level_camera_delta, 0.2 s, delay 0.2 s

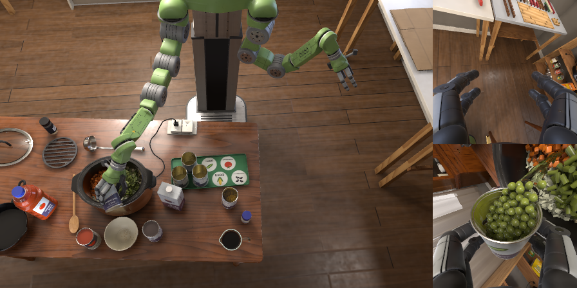R -440 1305 400, -35 70 -62, 54 69 48, 59, tips 19 -36 146, 18 39 146, -18 43 146, -18 -39 146. L 642 1248 964, 61 70 -36, -15 -35 -93, 91, tips 18 54 146, 18 -53 147, -18 -54 147, -18 54 146. Base. Camera 1551, 0 90 45, 100 -1 0

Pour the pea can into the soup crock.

R479500494470522486485t500517496i500474494m500473495r500525494 L500500500500500500499t500500500m500500500 B500500500
